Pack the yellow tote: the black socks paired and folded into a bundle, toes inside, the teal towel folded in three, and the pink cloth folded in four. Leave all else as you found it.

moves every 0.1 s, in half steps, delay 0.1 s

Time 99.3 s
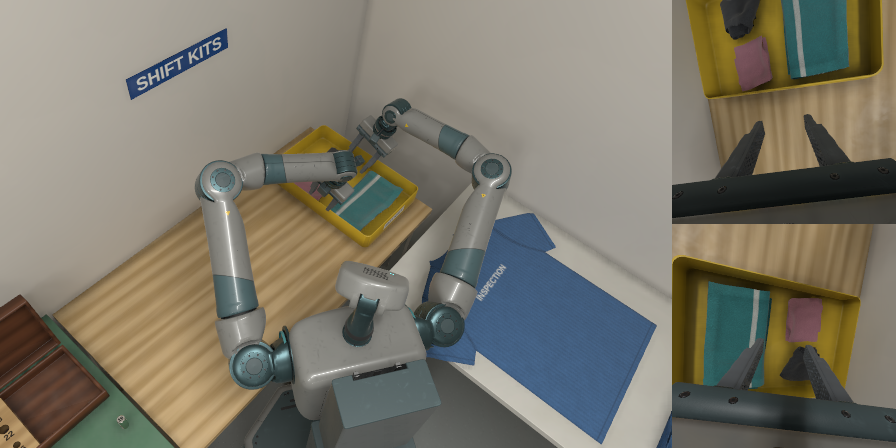C553 R551819552466594507428469562064e635753488 L523819510486594531575531442064e456744453

L498496495
hold
hold
hold
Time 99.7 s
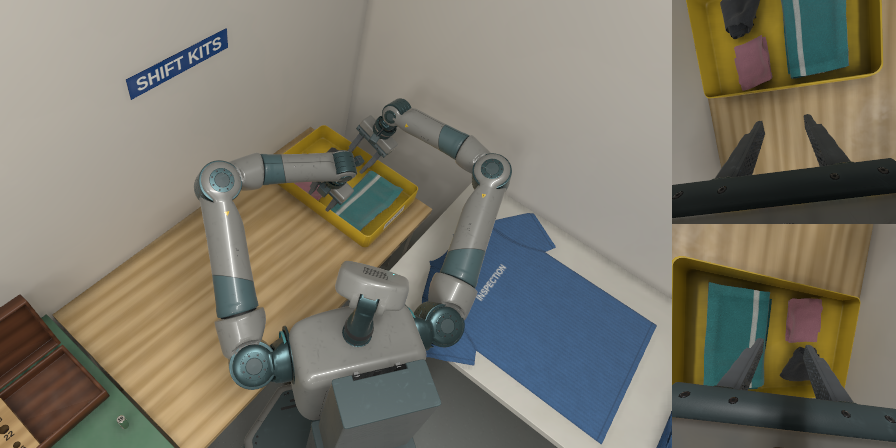C553 R551819552466594507428469562064e636752488 L523819509486594531575531442064e456744453

hold
hold
hold
hold
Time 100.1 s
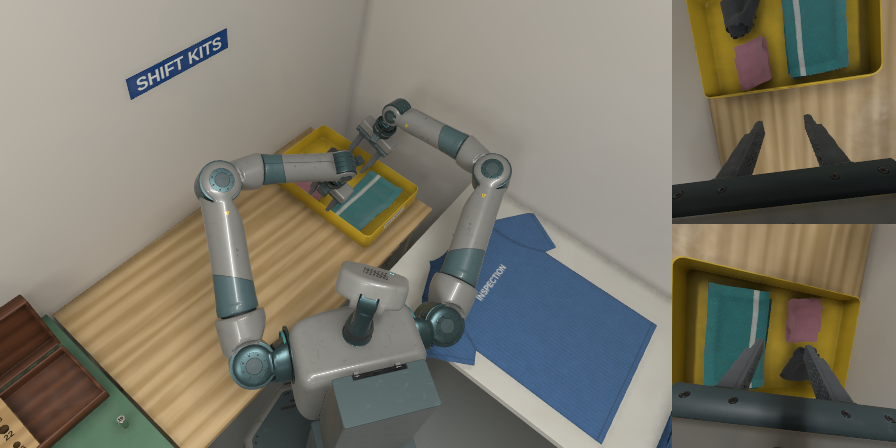C553 R551819552466594507428469562064e636752488 L523819509486594531575531442064e456744453

hold
